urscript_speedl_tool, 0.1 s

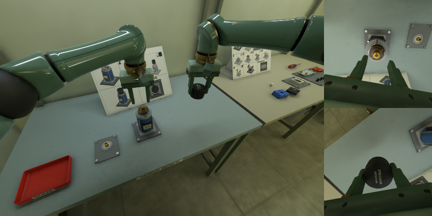R 149 301 424, 0 100 -2, -100 0 -7, 57. L -86 317 385, 0 100 0, -98 0 -19, 48. Base. Camera 1356, 0 69 73, 100 0 0

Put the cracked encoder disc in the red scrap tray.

speedl(in_tool([0.000, 0.000, 0.000, 0.00, 0.00, 0.00]), a=5) # right
rq_move(151) # right
speedl(in_tool([0.017, -0.017, 0.075, 0.00, 0.00, 0.00]), a=5) # left
rq_move(144) # left
set_base([0.000, 0.000, 0.00])
